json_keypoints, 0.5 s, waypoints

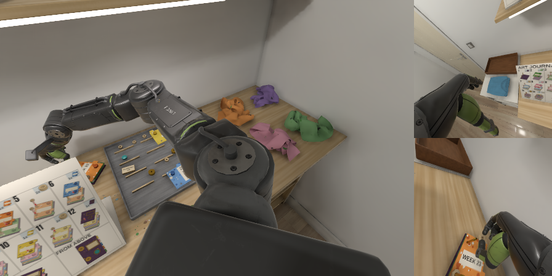R 659 -334 82, 1 0 -100, 100 9 0, 4, tips 18 33 106, 18 60 108, 7 43 68, -10 41 60, -22 40 54. L 497 222 524, 0 0 -100, -100 0 0, 96, tips 15 12 123, 21 -106 124, 4 -106 125, -13 -107 122, -28 -104 102. Base. Head -75 45. Camera 45 -79 618, 18 -69 -70, -97 -26 0
{"right": {"points": [658.5, -333.5, 201.8, 647.2, -334.8, 81.7, 671.1, -332.6, 81.8], "thumb": [18.0, 32.6, 106.2], "index": [18.1, 60.0, 107.9], "middle": [6.6, 43.2, 68.1], "ring": [-10.1, 41.0, 60.2], "little": [-21.6, 40.4, 54.4]}, "left": {"points": [497.7, 221.8, 644.2, 439.4, 221.8, 524.3, 555.4, 221.8, 524.1], "thumb": [15.0, 12.0, 123.1], "index": [21.1, -105.6, 124.2], "middle": [4.0, -106.2, 125.3], "ring": [-12.5, -106.9, 121.5], "little": [-28.1, -104.4, 102.2]}, "base": [0.0, 0.0, 0.000], "head": [-1.309, 0.779]}

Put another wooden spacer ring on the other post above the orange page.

{"right": {"points": [656.2, -328.4, 195.7, 645.0, -327.2, 75.7, 667.0, -325.0, 75.7], "thumb": [17.8, 33.6, 105.4], "index": [18.5, 57.0, 106.4], "middle": [6.5, 43.2, 68.0], "ring": [-10.2, 40.8, 60.8], "little": [-21.2, 40.4, 54.2]}, "left": {"points": [497.7, 221.8, 644.1, 439.6, 221.8, 524.2, 555.6, 221.9, 524.1]}, "base": [0.0, -0.1, 0.000]}
